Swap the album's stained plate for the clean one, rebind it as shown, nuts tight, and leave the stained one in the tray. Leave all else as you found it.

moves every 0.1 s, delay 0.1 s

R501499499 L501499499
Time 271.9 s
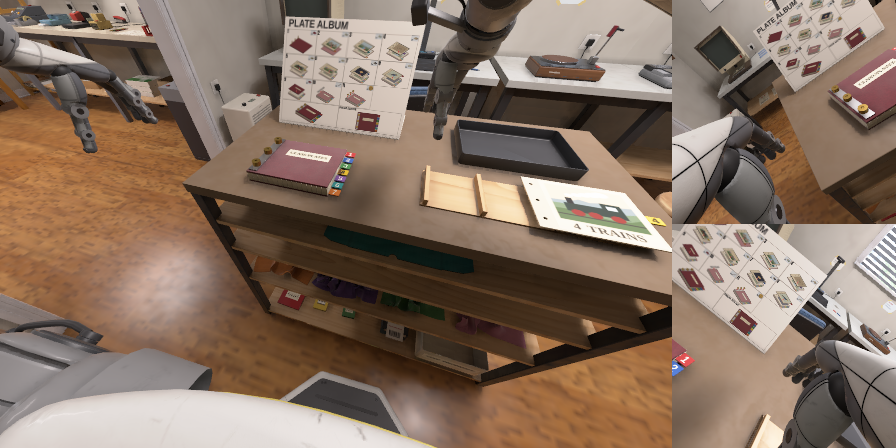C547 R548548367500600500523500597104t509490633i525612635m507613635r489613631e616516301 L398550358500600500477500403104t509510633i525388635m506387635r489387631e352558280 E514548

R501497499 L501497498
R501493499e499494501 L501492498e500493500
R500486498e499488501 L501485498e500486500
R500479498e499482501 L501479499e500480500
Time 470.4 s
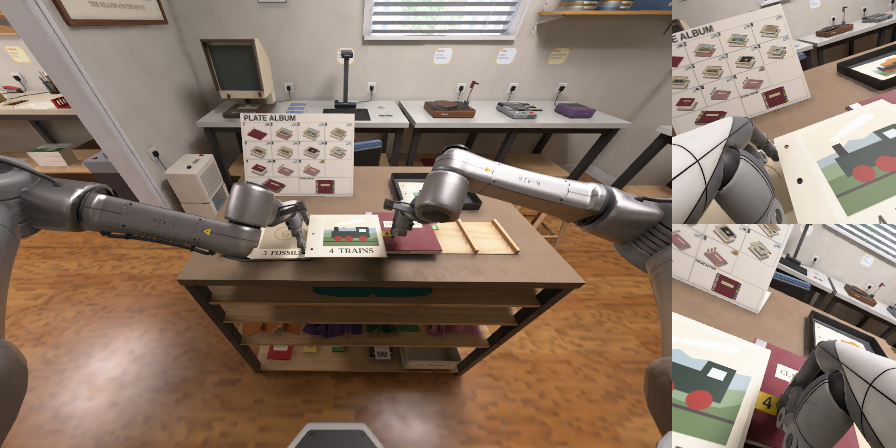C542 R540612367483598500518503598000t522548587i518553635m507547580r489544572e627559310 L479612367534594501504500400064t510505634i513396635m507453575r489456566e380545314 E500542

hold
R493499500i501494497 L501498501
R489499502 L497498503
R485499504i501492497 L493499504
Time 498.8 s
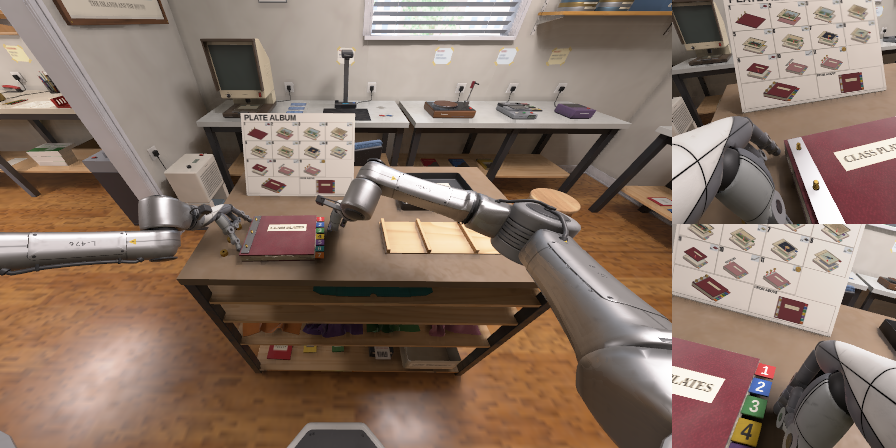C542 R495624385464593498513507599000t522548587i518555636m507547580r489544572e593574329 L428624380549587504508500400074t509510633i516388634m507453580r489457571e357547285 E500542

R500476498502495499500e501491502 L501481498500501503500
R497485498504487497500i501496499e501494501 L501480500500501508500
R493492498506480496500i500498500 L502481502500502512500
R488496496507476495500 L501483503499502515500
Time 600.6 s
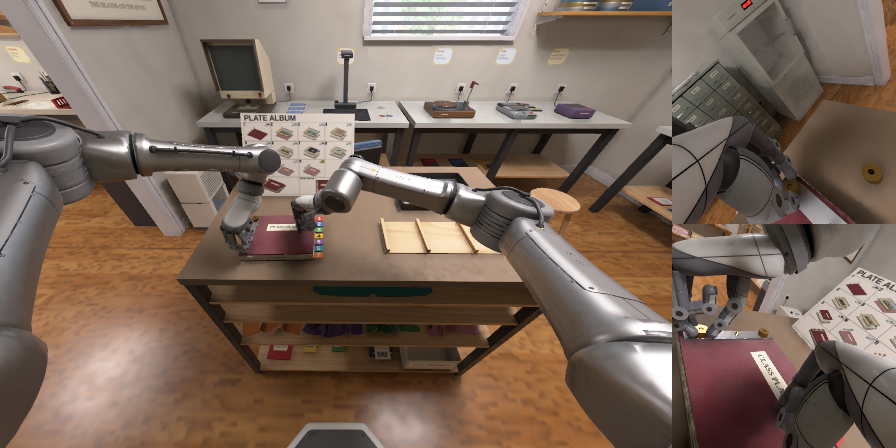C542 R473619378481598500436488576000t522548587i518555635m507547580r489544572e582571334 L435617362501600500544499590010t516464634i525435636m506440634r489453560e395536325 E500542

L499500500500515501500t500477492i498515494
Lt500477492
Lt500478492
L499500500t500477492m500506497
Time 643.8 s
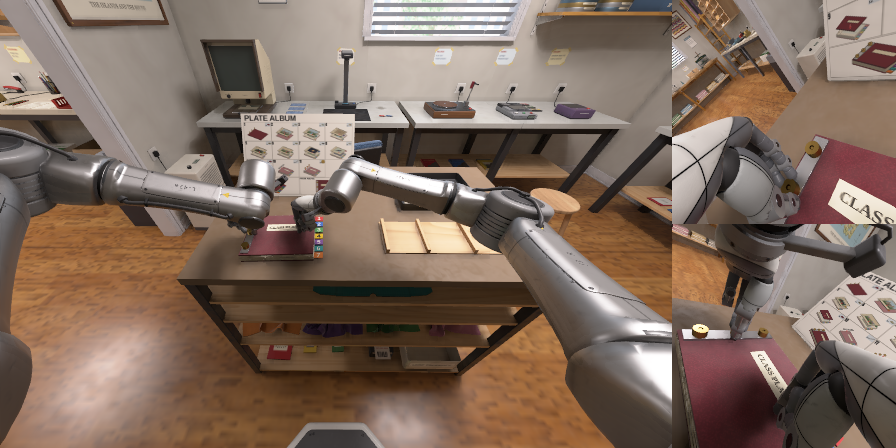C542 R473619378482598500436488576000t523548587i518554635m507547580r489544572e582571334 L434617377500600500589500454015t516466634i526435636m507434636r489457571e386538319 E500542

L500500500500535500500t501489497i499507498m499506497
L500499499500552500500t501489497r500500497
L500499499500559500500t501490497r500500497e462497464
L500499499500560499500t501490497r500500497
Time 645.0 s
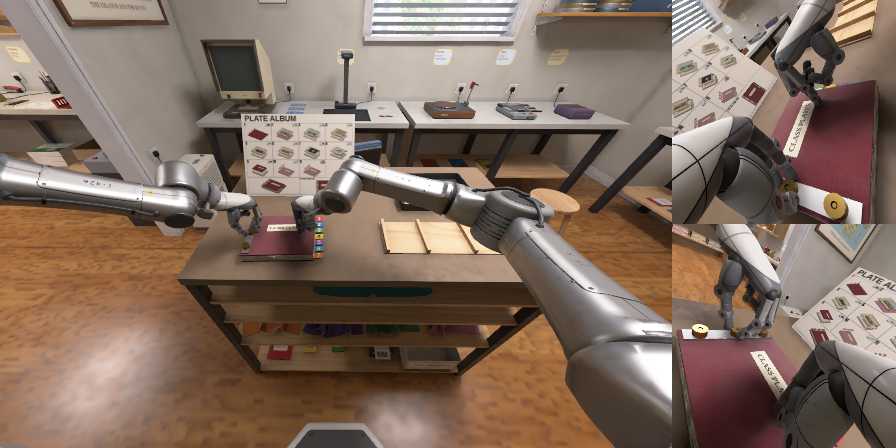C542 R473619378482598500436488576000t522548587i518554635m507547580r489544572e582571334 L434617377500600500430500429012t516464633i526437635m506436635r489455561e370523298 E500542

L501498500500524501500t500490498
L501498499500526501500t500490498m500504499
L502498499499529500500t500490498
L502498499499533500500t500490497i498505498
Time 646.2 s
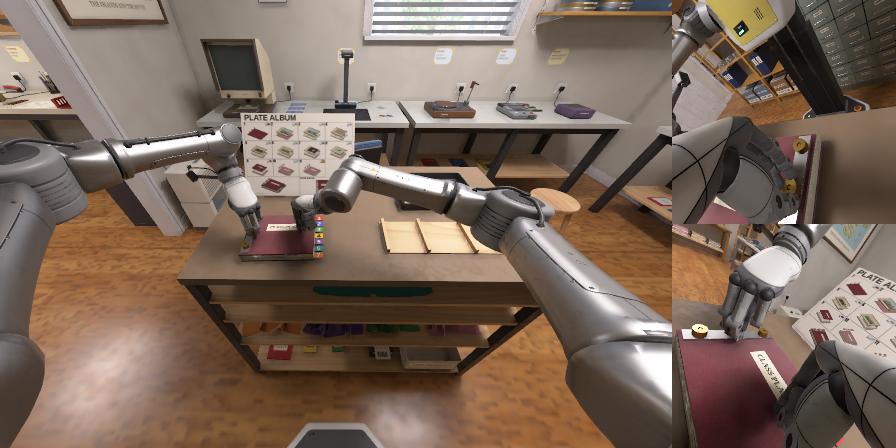C542 R473618378482598500436488576000t522548587i518554635m507547580r489544572e582570334 L435616377502600501444500583012t516466634i525436635m507438635r488453560e389544321 E500542

L499499498500552502500t500489496i499507498
L499499498499530502500t500489497m500499500
Lt500489497
L499500499t500489497
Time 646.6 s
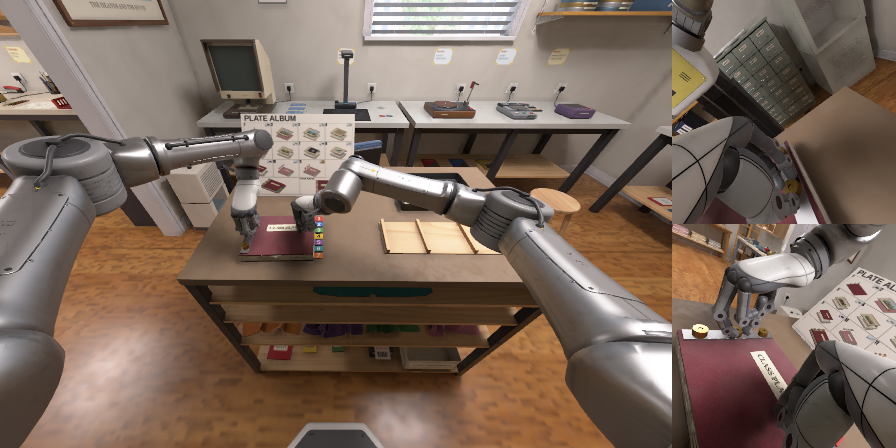C542 R473619378481598500436488576000t522548587i518554635m507547580r489544572e582571334 L435617377502600500498500600012t516465634i526435635m507438634r488453560e400544328 E500542

Lt500488497
L499500499500502502500t500484495i498510497m500503499
L499501499500504502500t501478492i498513495m500506497
L500501498500509501500t501478492
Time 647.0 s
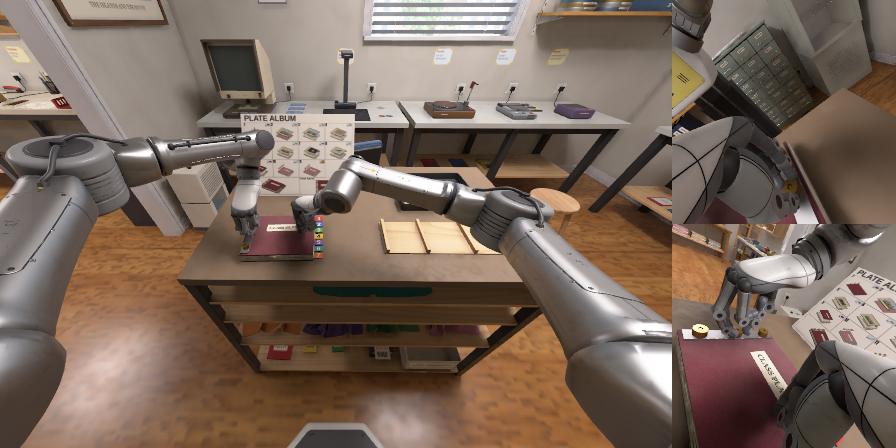C542 R473619378481598500436488576000t522548587i518554635m507547580r489544572e582571334 L435617377501600500500500600012t516465634i525435636m507438634r488453560e401545328 E500542

L500501498500519500500t501478492i498514495m500506498e510494504
L499501499500527501500t501478492e513489504
L499500499500530501500t501478492m500504499
L498500500500526501500t500478492m500502499
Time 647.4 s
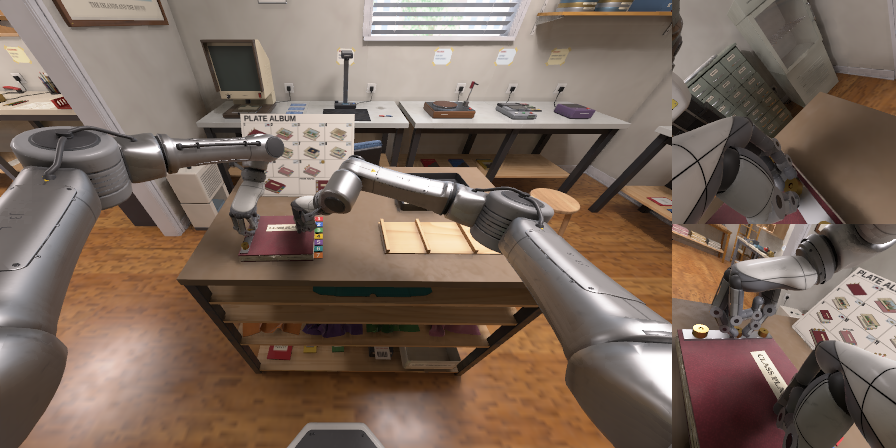C542 R472619378481598500436488576000t522548587i518555635m507547580r489544572e582571334 L435617377500600500528500596009t516464634i526435635m507441633r488453560e403542330 E500542

L498501500500515501500t500478492i497515495m500501500
Lt500479492i497516494
Lt500479492
L497501500t500479492
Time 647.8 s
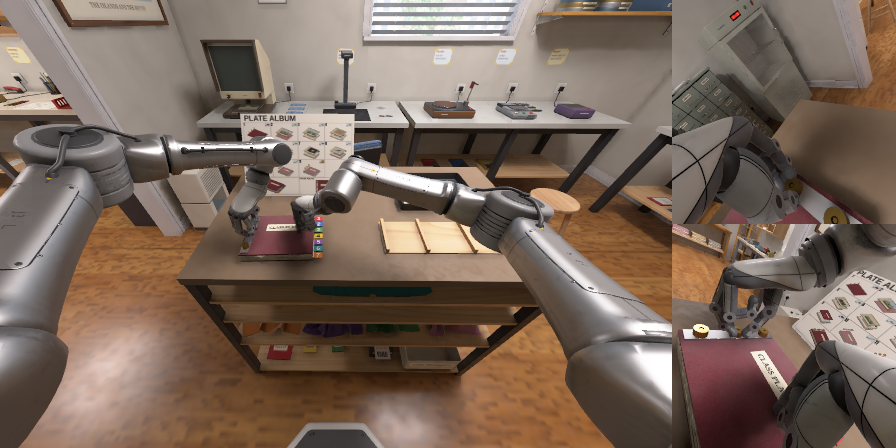C542 R472619378481598500436488576000t522548587i518555635m507547580r489544572e581571334 L435617377500600500545500589009t516463634i525434636m507442633r488453560e404541330 E500542

Ri499509502 Lt500487496i498510497m500500499
L497500500t500498500i500502500m500500499
L497499500t500501500i500499500m500499500
Ri499508501 L497496500
L498493500500492500500m500500501
L498491500500471500500m500499501e500497500
L498491501500452500500t500502500i500497500m500497500e495497497
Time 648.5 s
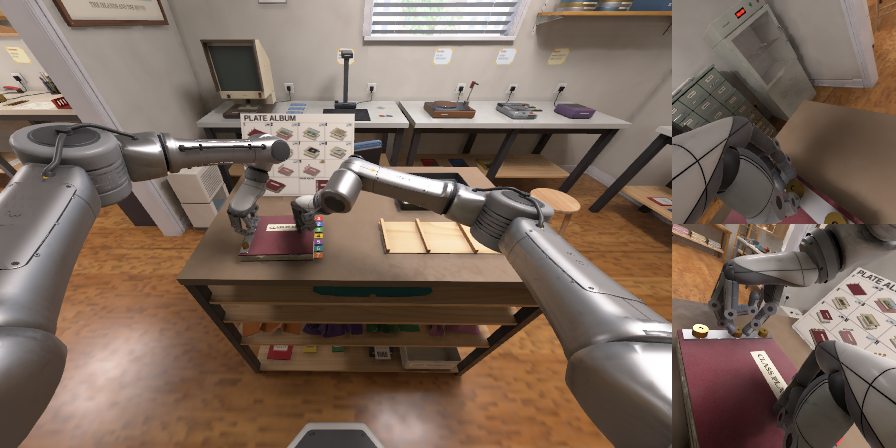C542 R473619378481598500436488576000t522548587i518554635m507547580r489544572e582571334 L435615376500600500542500591012t516465634i526433636m506441634r488453560e404541330 E500542

Ri498509502 L499493501500444500500t499506500i500493500m500490500r500501503e487500494
L500496501500443500500t498510501i500491500m500486501r500501505e479501489
L499498503500443499500t499508500m500488501r500501506e474498486
L499498507500442499500m500493501r500501506
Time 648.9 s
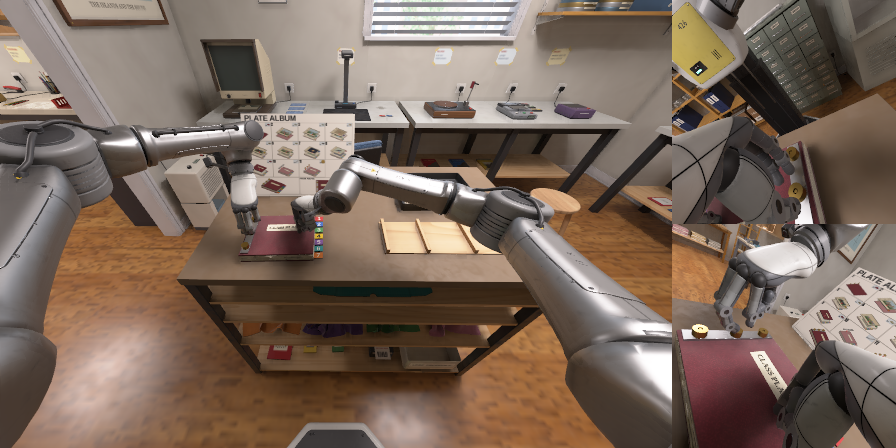C542 R473619378481598500436488576000t522548587i518554635m507547580r489544572e582571334 L435613377499600500462499592028t515472634i526426636m506429634r489454564e398539327 E500542

L499498510500442499500t500501500r501501505e469494480
L499498513500442499500r501502504e470490478
L499498515501443499500m500499500e471489477
L499498517501445499500r500501502e476486478
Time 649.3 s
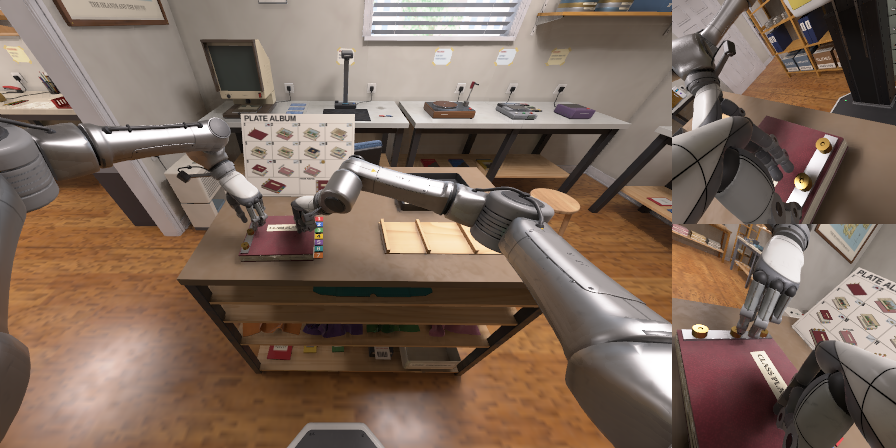C542 R473619378481598500436488576000t522548587i518554635m507547580r489544572e582571334 L434613382499600500407499536033t515474634i526424636m507425635r489456570e386536319 E500542

L500498518501451498500e484484483
L500498518501457498500e492482488
Ri498508501 L500498516501463499500e498481492
L500498512501472499500e503482496
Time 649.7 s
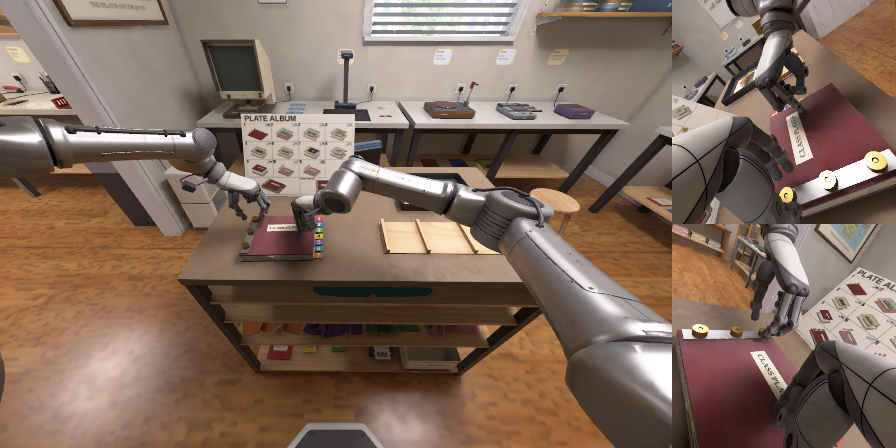C542 R473619378482598500436488576000t522548587i518554635m507547580r489544572e582571334 L434613389500600499404499470034t515474634i526424636m507424635r489457571e379528311 E500542

L500498506501485499500e503489499
Ri498509502 Le502497501
L501499500501499500500
hold
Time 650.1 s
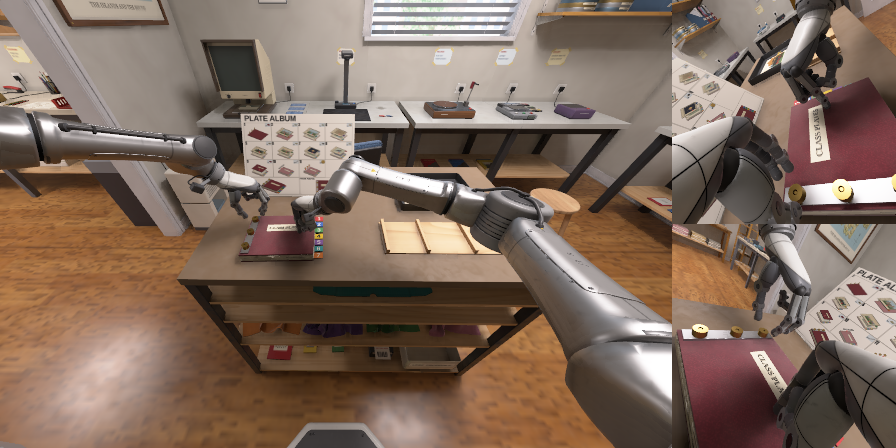C542 R473619378482598500436488576000t522548587i518554635m507547580r489544572e582571334 L434613391501600500412500453034t515474634i526424636m507424635r489457571e380523310 E500542

hold
L500504499
L500508499
L501511499
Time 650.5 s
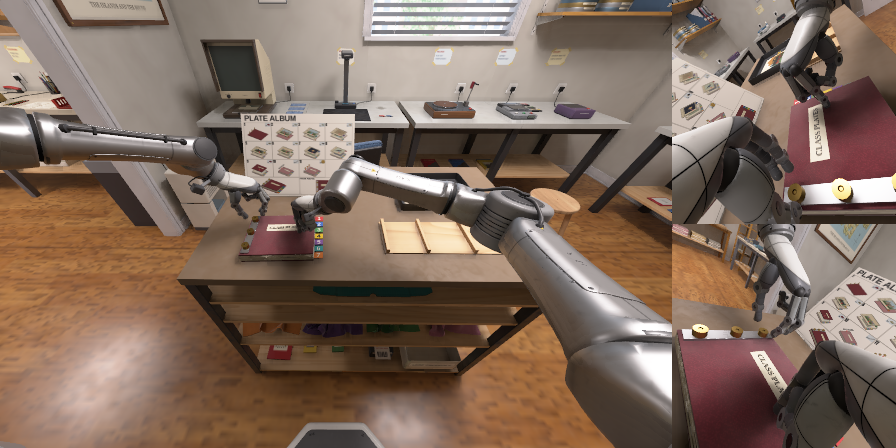C542 R473619378482598500436488576000t522548587i518554635m507547580r489544572e582571334 L434614391500600500412500453034t515474634i526424636m507424635r489457571e380523310 E500542

L501509500t500498500i500504499m500501500
Ri499508502 L501505500t501495500i500507499m500504500
hold
L501500499t501496500i500504500m500504500
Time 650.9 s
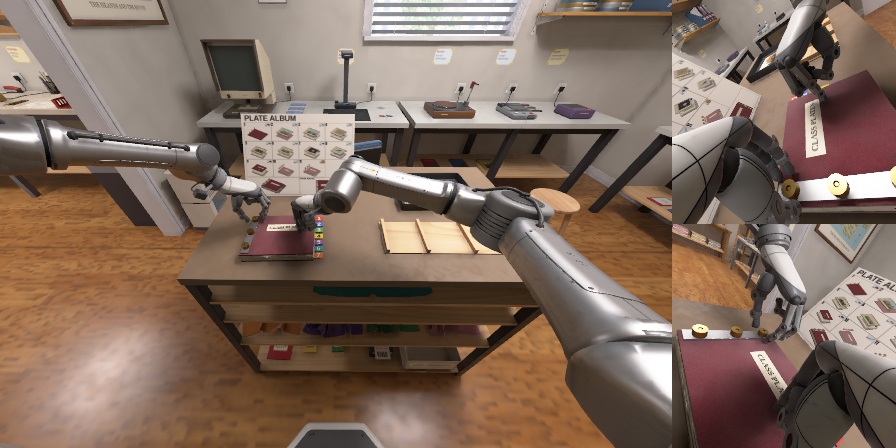C542 R473619378481598500436488576000t522548587i518554635m507547580r489544572e582571334 L434617391500600500412501453030t515472634i526427635m506426635r489457571e380525311 E500542

Ri499507501 Lt501496500i500504500m500504500
Lm500504500
Lt501496500i500504500m500504500
Ri498508502 Lt500501500i500504500m500504500
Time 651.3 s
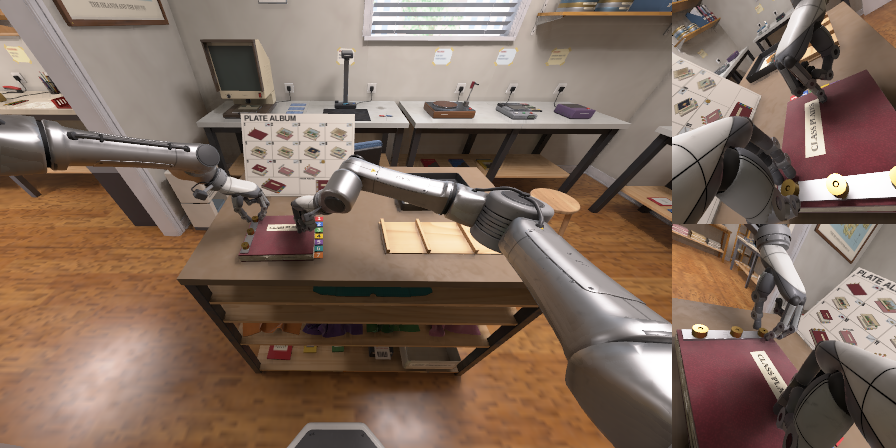C542 R473619378482598500436488576000t522548587i518554635m507547580r489544572e582571334 L434617391500600500412501453019t516467634i526433635m506431635r489457571e380525311 E500542

Li500504500m500504500
Li500504500m500504500
Ri499507501 Li500499500m500505500
Ri499506501 Lt500496499i499501499m500501499r500500499
Lt501491498i499503499m500502498r500500497
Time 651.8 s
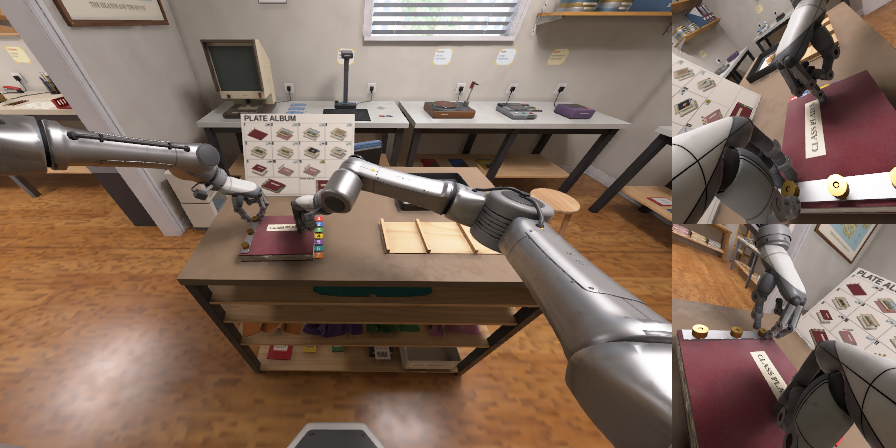C542 R473619378481598500436488576000t522548587i518554635m507547580r489544572e582571334 L434617391500600500412501453016t515468634i526436635m507436636r489457571e380525311 E500542

Ri499507501 Lt501487497i499505498m500504497
Ri499507501 Lt501491498i499504499m500504498r500500497
Lt500494499m500503499r500500497
Lt500494499r500500497
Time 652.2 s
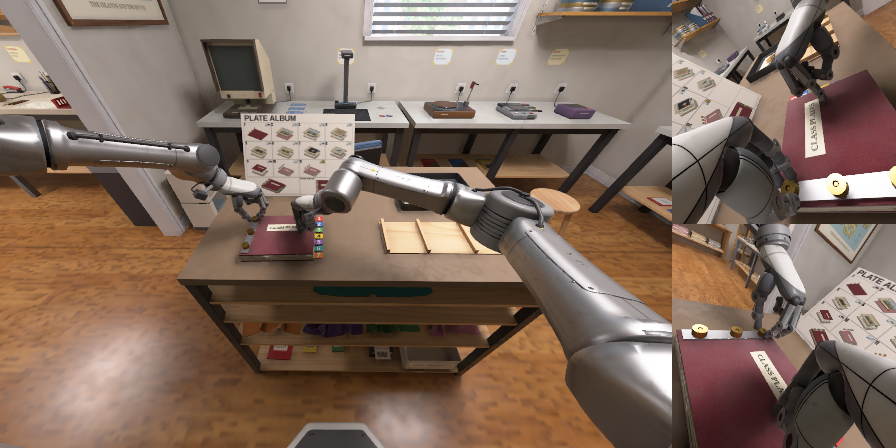C542 R473619378482598500436488576000t522548587i518553635m507547580r489544572e582571334 L434617391500600500412501453013t516466634i525437635m507435635r489457568e380525311 E500542

Lt500494499i500504499r500500497
Ri499508501 Lt500494498r500499497
L500499500500502500500t500494498r500499497
L501499500500513500500t500494498r500499497
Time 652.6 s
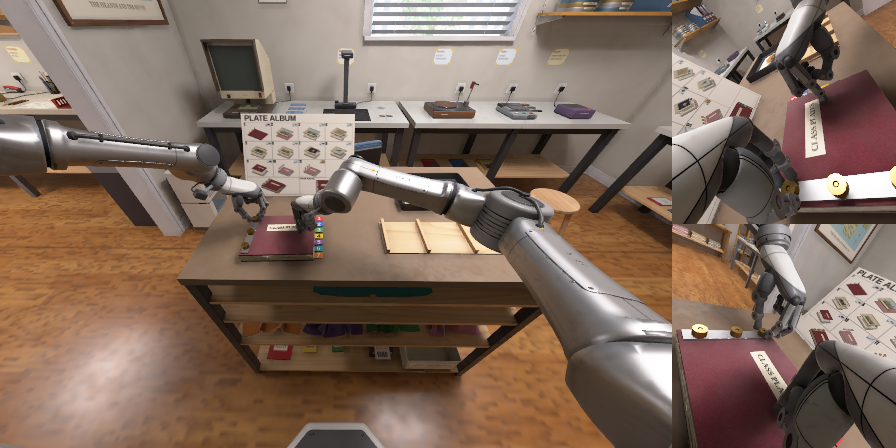C542 R473619378482598500436488576000t522548587i518553635m507547580r489544572e582571334 L434617391500600500412501453013t516466634i526437635m507435635r489456564e380525311 E500542

L501498500500525501500t500494499r500499498
Ri498508501 L501499500500536500500t500493499r500499498e512532518
L501499500500544500500t500492498m500504499r500499499
L501499500500551500500t500491497i499505498m500505498r500499499e538530534
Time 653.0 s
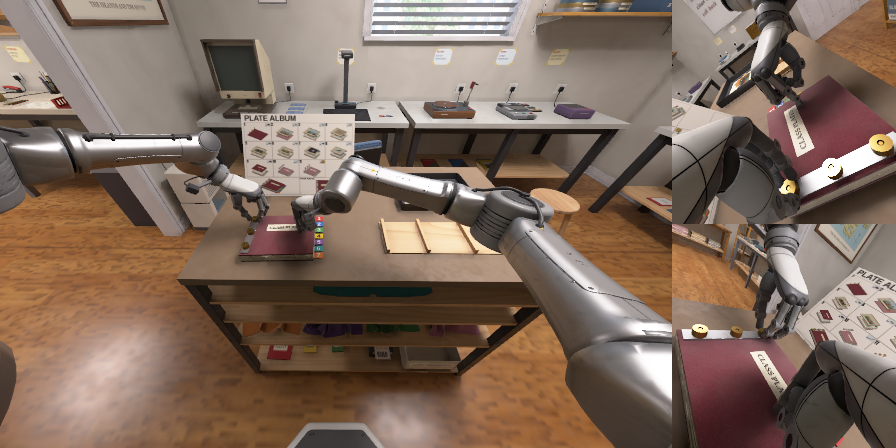C542 R473619378482598500436488576000t522548587i518554635m507547580r489544572e582571334 L434617391500600500401500490013t516466634i526437635m507435635r489455561e381534314 E500542

Ri498509502 L501500500500552500500t500493498i499504499m500504499
L502499500499534500500t500498499i500502499m500501499
L502499499499509501500t500501501i500501500m500499500r500501500
Ri498510502 L501498498499479501500t500501500i500500499m500498500e487491491
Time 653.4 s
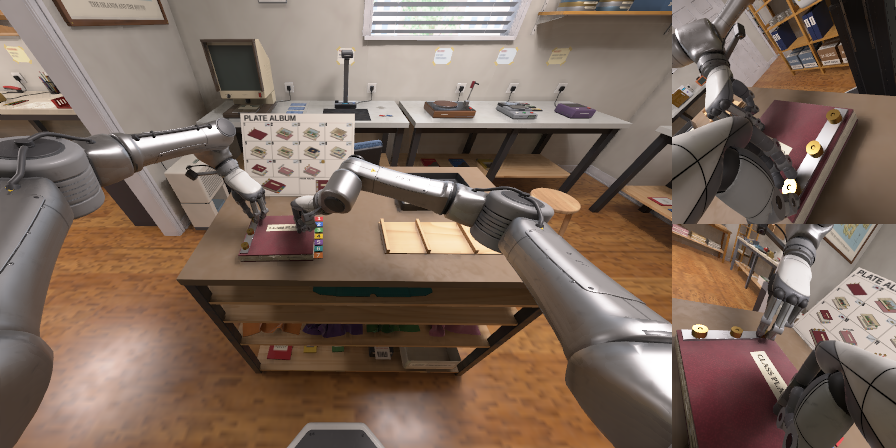C542 R472619378481598500436488576000t522548587i518553635m507547580r489544572e582571334 L434617391501600500411501545014t516466634i526435636m507436635r489454561e393543324 E500542

Ri498511502 L500498499500457501500t500501500m500498500
L499498499500451500500t500501500i500499500m500498500
L500498499500455499500t500503500i500497500m500496500e475475476
L501498499501461499500t499506500i500492500m500493500r500501503
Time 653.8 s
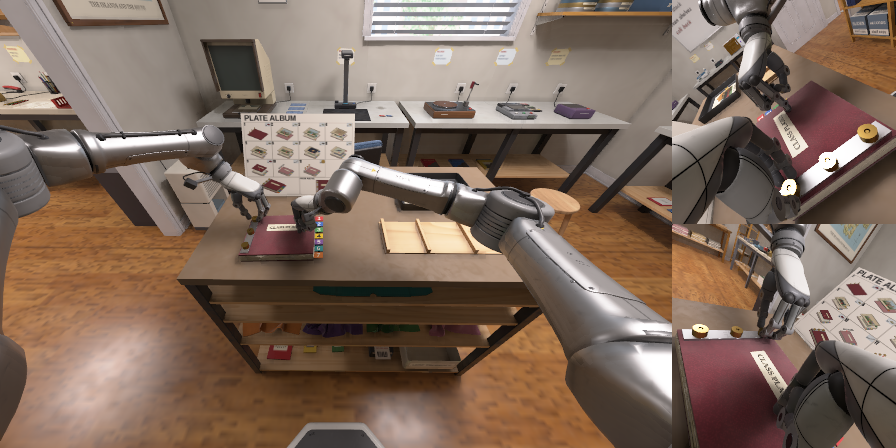C542 R473619378482598500436488576000t522548587i518554635m507547580r489544572e582571334 L434616391499600500400499492017t516468634i526434635m507434635r489455561e384537317 E500542

L502499499501468499500t499507500i499490500m500492500r500501506
L502499499501481499500t499505500r500501508e492494491
L501499500501492499500t500502500m500497500r500501506e489514494
Lr500500504e487526495
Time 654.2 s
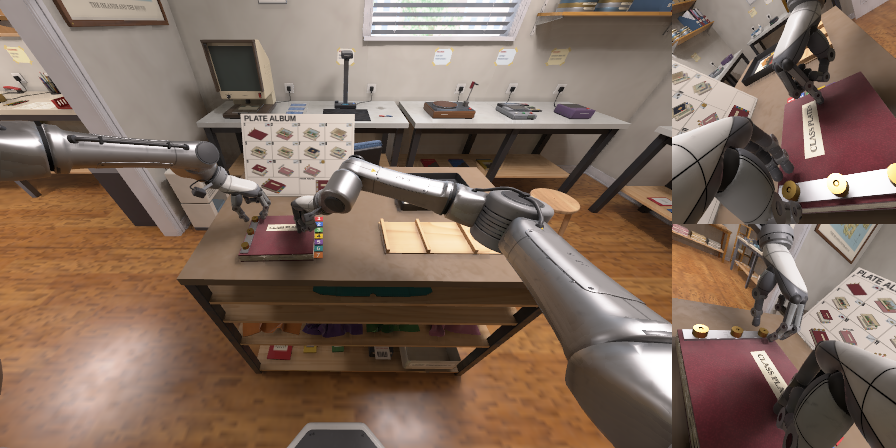C542 R473619378481598500436488576000t522548587i518555635m507547580r489544572e582571334 L434616391500600500410500456033t514474634i525425635m507425635r489456568e379528311 E500542

Lr500500503e487530494
Le490532497
L501500499e491532496
L501500499500500500500e493532496
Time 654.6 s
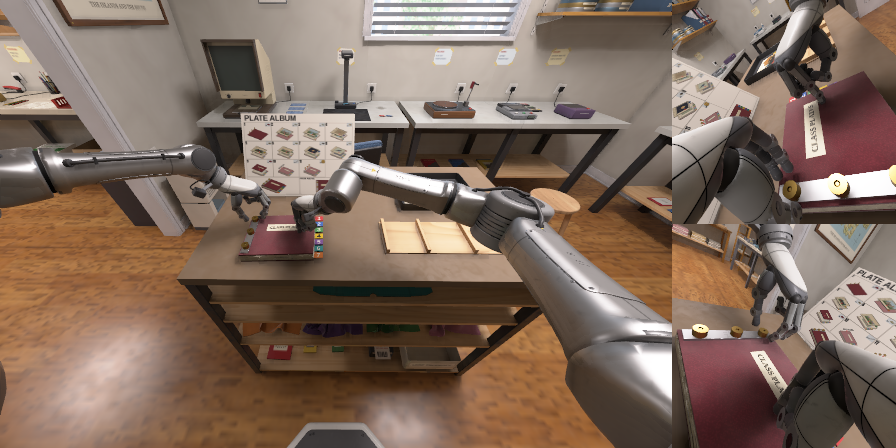C542 R473619378482598500436488576000t522548587i518554635m507547580r489544572e582571334 L434616391500600500411500455034t514474634i525424635m507425635r489456571e373539308 E500542

Le495534498
Re499504499 Lt500498500i500501500e497535498
L500500500500492500500t501495500i500504500m500504500e495527494
L500501500500481500500t501495500
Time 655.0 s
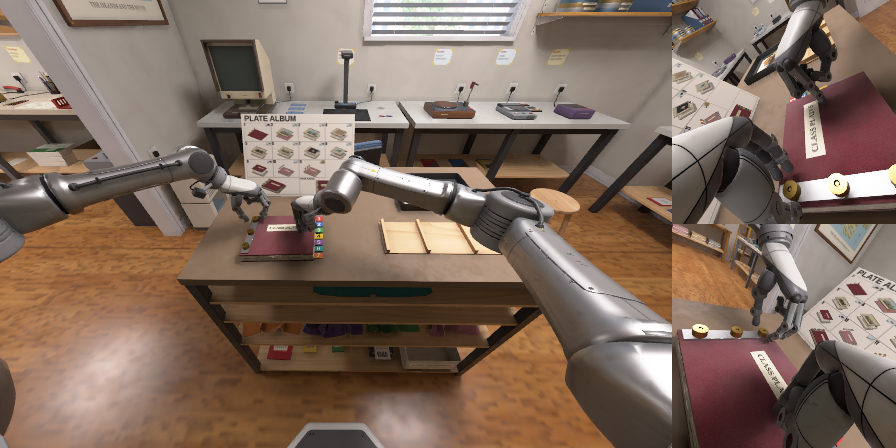C542 R473619378481598500436488576000t522548587i518554635m507547580r489544572e582571334 L434616391500600500411500454033t515474634i525425635m507425635r489456571e370552306 E500542

L501500500500474500500t501495500i500505500m500504500
L502500499500473500500t501496500i500505500m500504500
L502501499501471500500t501496500i500505500m500504500
L501501499501468500500t501496500i500505500m500504500
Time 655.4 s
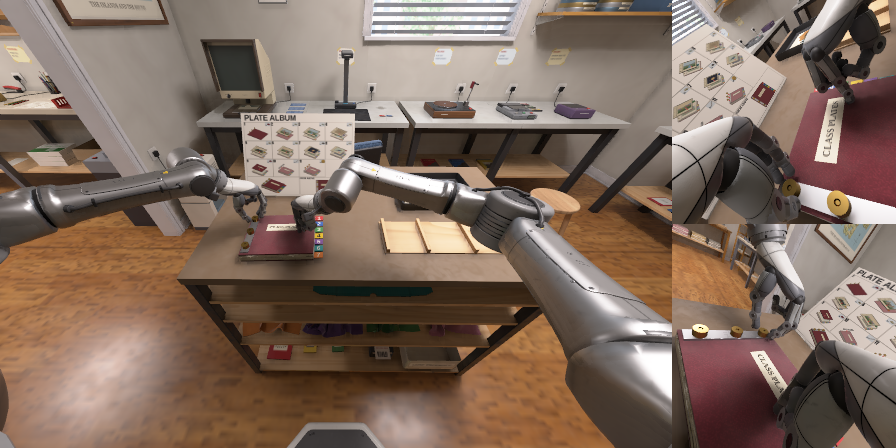C542 R473618378482598500436488576000t522548587i518554635m507547580r489544572e582571334 L434616391500600499433500426021t516467634i525431635m507430635r489456571e367554302 E500542

L501500500501476500500t501496500i500505500m500504500
Lt500501500i500505500m500504500
Lt500501500i500499500m500504500
Li500499500m500504501
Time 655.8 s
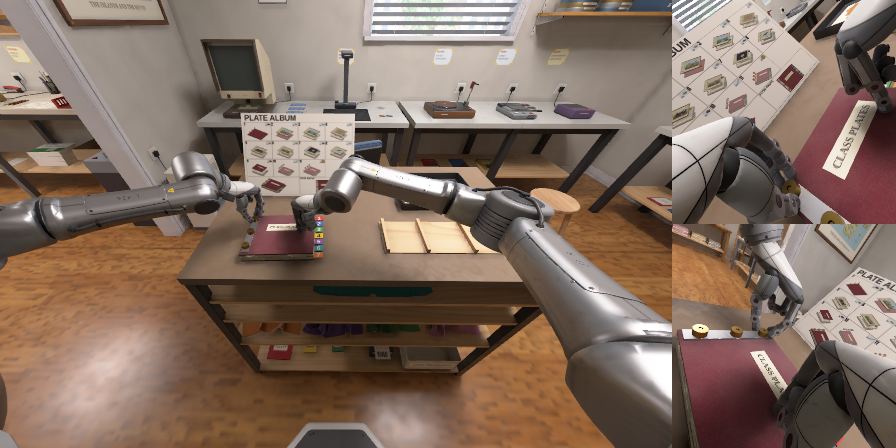C542 R473618378482598500436488576000t522548587i518554635m507547580r489544572e582571334 L434616392500600501455501411016t516467635i526435636m507436635r489456571e366556300 E500542

Lm500505501
Lt501495499i500504499m500501499
L501501499t501493498i500505499m500501498r500500497
L500502498t501492498
Lt501493498i499504499m500503498r500500497
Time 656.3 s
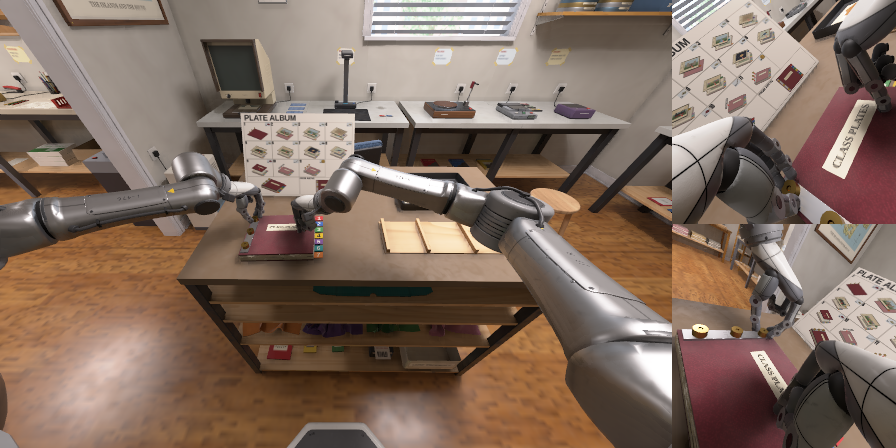C542 R473618378482598500436488576000t522548587i518554635m507547580r489544572e582571334 L434617391500600501455501411014t516466634i526436635m507436635r489456570e366556300 E500542

Lt500492498i499505499m500504498r500500497
Lt500492498m500505498r500500497
Lt501491498i499506498r500500497
L501500499500504500500t501490497i498507497m499506497r500500497
L501500499500514500500t501490497r500499497
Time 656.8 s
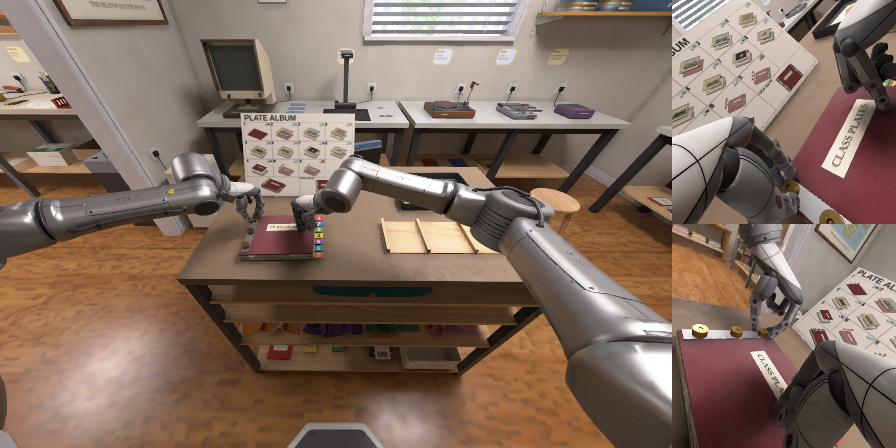C542 R473618378482598500436488576000t522548587i518554635m507547580r489544572e582571334 L434617391500600501455501411013t516465634i526436636m507436635r489456566e366556300 E500542

L501500500500522500500t501490497r500499497
L501499500500524500500t500491497i499506498m500505498r500499497
L501499500500522500500t500491497r500499498
L501499500500521500500t500493498m500504499
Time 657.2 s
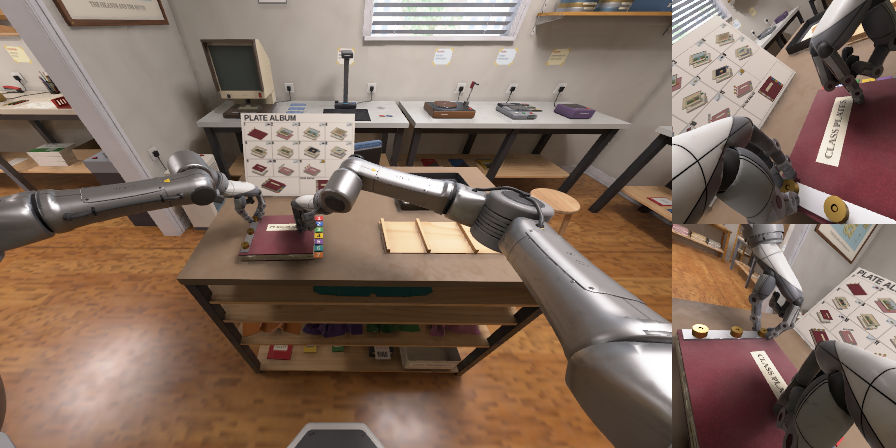C542 R473618378482598500436488576000t522548587i518554635m507547580r489544572e582571334 L434617391500600500434500425011t516464634i525436635m506437634r489455562e367553301 E500542

L501499499500517500500t500494499i499504499m500503499r500498499
L501499499500510500500t500494499
Lt500494499
Lt500493498i499506499
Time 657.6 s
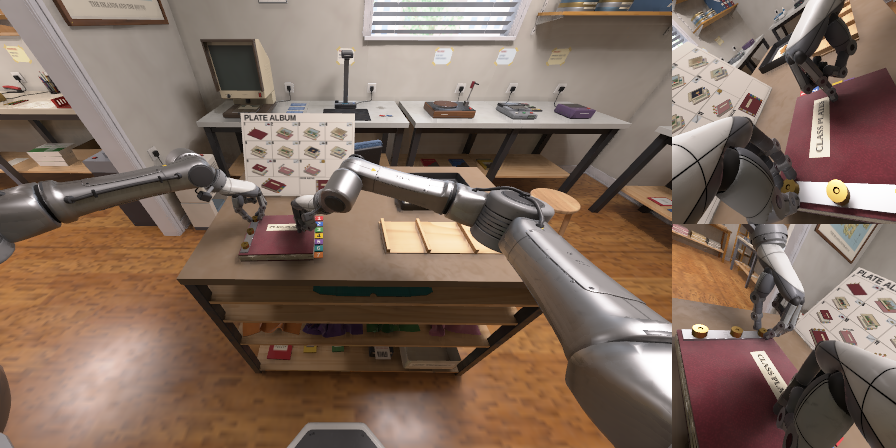C542 R473618378482598500436488576000t522548587i518554635m507547580r489544572e582571334 L434617391501600501418501443012t516465634i526436635m506437634r489453560e368553303 E500542

Lt500492497i499506498
Ri498511502 L501500499500501500500t500487496i499509497m500506498r500501501
L501500499500503500500t501480493i498512496m500509496
L501500499500509501500t501480493
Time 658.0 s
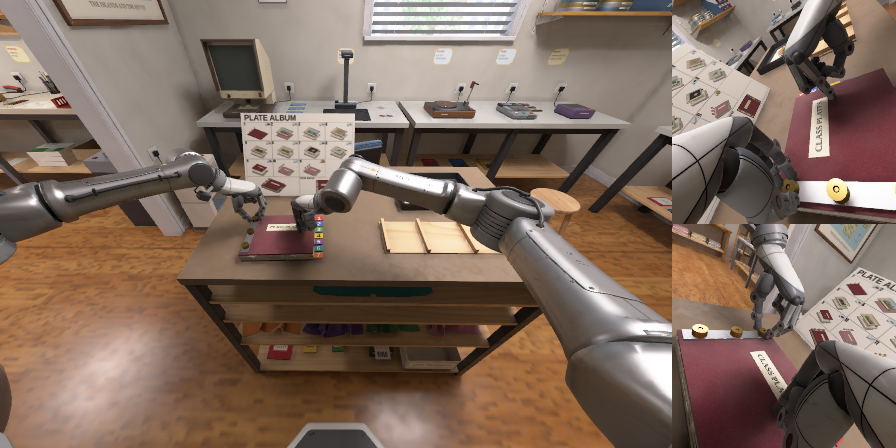C542 R473618378482598500436488576000t522548587i518554635m507547580r489544572e582571334 L434617391501600501417501444011t516464634i526436635m506438635r489454561e368553303 E500542

L501500499500519501500t501480493r500500499
L501500499499527501500t500480493i498511496
L501500499499530500500t500485496i498509497m501507497
L502500499500527500500t500485495i498509496
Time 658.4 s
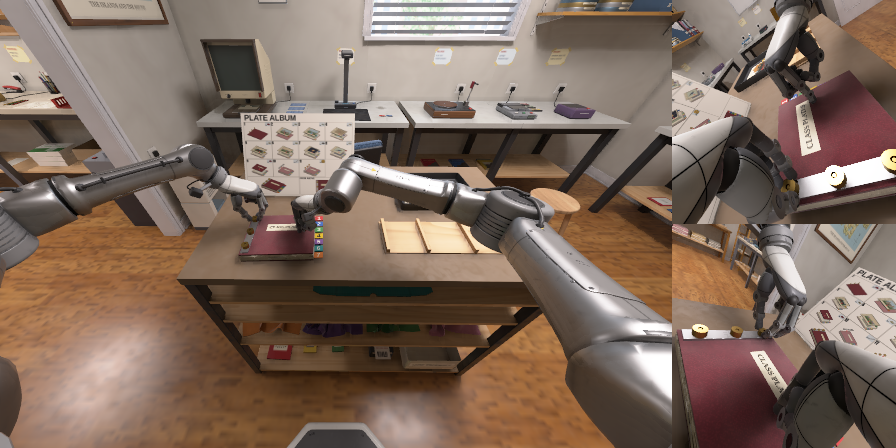C542 R473618378482598500436488576000t522548587i518554635m507547580r489544572e582571334 L434617391500600500405500469010t516464634i526437636m506438635r489454560e371556307 E500542

L502500499500516500500t500482494i498510496m500508496
Lt500479493i498511496m500509496
Lt500479493
Lt500479493
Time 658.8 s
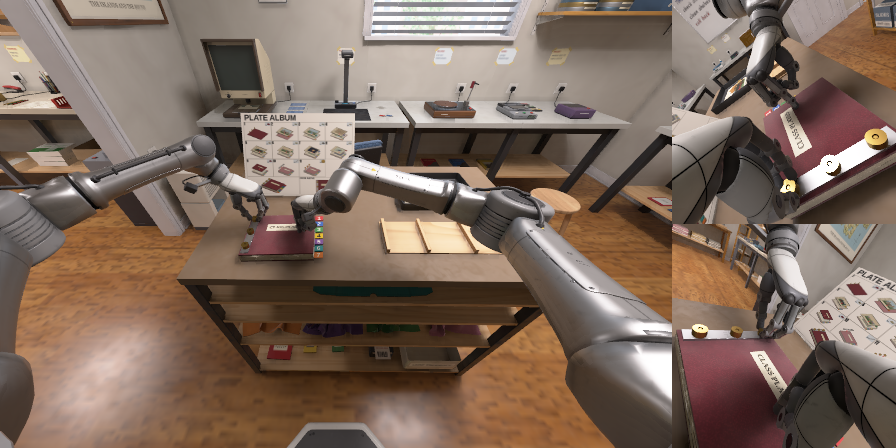C542 R473618378482598500436488576000t522548587i518554635m507547580r489544572e582571334 L434617391501600501401501488010t516464634i526437635m506438634r489454560e376558311 E500542

L501500499500499501500t500487496i498506498m500505498
L501499499500498501500t500498500i500501500m500501500
L501498499500493501500t500501500i500499500m500499500
L501498499500481500500e490492491
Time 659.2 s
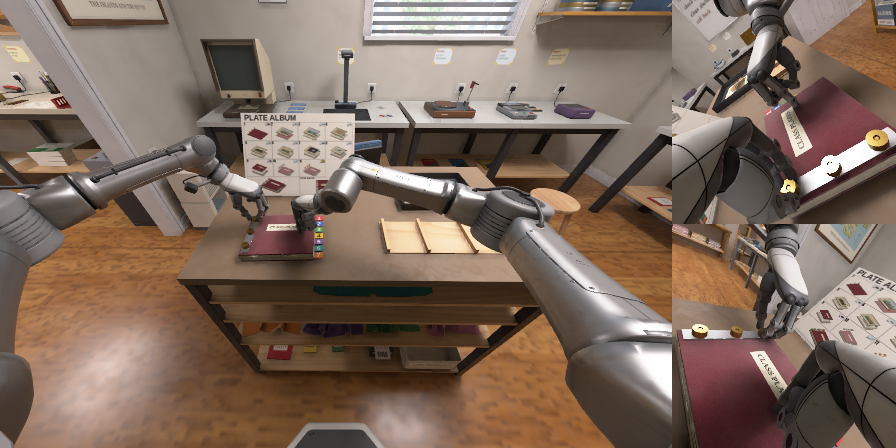C542 R473618378482598500436488576000t522548587i518554635m507547580r489544572e582571334 L434617391500600500401500486012t516465634i526436636m506438635r489454560e376558311 E500542

Ri498512502 L500498499500472500500t500500499i500499499m500499499
L499498499500470500500t500500499i500498500m500499500
L500498500500472500500t500503500i500495500m500496500
L500499500501474500500t499508500i500490500m500491500r500502504
